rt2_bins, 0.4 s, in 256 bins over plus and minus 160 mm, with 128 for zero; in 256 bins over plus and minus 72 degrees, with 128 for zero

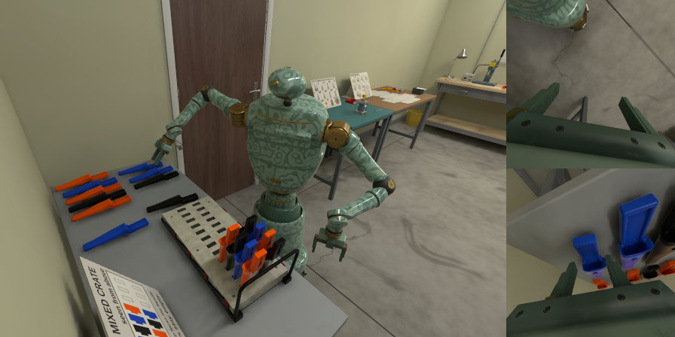R 258 -689 806, 48 -34 -80, 58 81 0, 52. L 338 327 627, 0 0 -100, 0 100 0, 110. Base. Camera 1238 289 1515, -81 -31 -49, -39 92 6

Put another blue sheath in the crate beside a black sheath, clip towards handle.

0 128 128 113 128 128 127 153 128 128 128 128 128 128 0 128 128 128
